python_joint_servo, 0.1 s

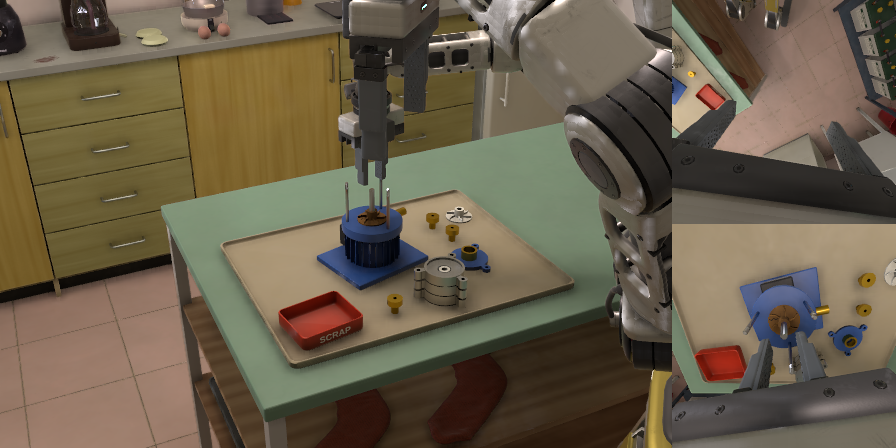R joints 107 43 -111 69 -75 85 55, 545 -314 187, 0 0 -100, -53 -85 0, 30. L joints -10 145 48 81 -34 115 -145, 321 244 530, 0 0 -100, 0 100 0, 110. Torso joints 439. Base. Camera 110 899 804, 34 -81 -49, -93 -37 -3
right.servo_j([1.863, 0.751, -1.937, 1.209, -1.313, 1.492, 0.964])
right.gripper.move(0.030)
left.servo_j([-0.169, 2.538, 0.835, 1.411, -0.585, 2.012, -2.539])
left.gripper.move(0.110)
torso.move(0.439)
base.move(0.000, 0.000, 0.000)

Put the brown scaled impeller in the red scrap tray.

right.servo_j([1.821, 0.757, -1.943, 1.221, -1.331, 1.445, 0.971])
